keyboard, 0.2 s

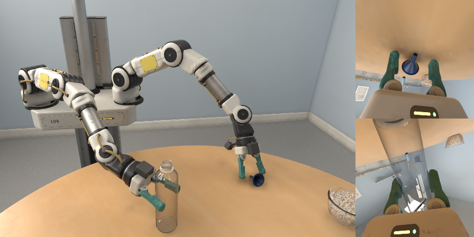R -17 448 489, 83 26 -49, 51 0 86, 56. L 256 528 693, 18 84 -51, 94 0 34, 62. Camera 549, 1 43 90, 100 -2 0

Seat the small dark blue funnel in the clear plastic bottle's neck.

R> x1
